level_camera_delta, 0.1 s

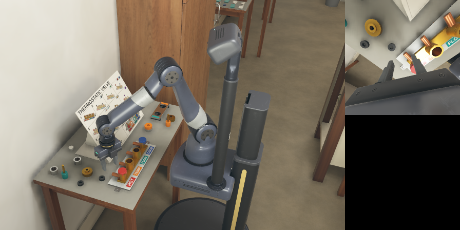R -250 1128 1153, 0 100 1, 73 -1 68, 49. Base. Camera 1218, 2 59 81, 100 -3 0

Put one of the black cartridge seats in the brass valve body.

R467529502500461500500 B500500500
